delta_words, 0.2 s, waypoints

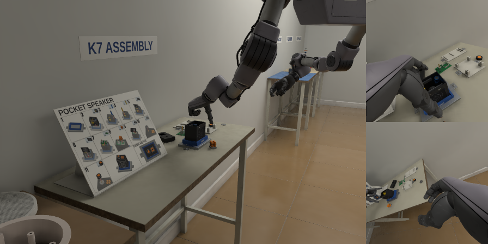R 520 297 1672, -43 41 -80, -66 46 59, 43, tips 15 18 124, 23 76 126, 5 76 125, -11 40 66, -27 37 59. L 79 363 1350, 7 95 31, 81 13 -58, 71, tips 15 12 123, 26 -104 125, 5 -44 74, -11 -40 66, -27 -38 59. Base. Camera 491, 0 27 96, 100 0 0

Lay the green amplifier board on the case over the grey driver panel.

R open 1t500500500i500500500m500500500r500500500l500500500 L left 9 up 1 away 12 ccw 2 tipright 1 close 13t499489502i499505501m500500500r500500500l500500499 B500500500
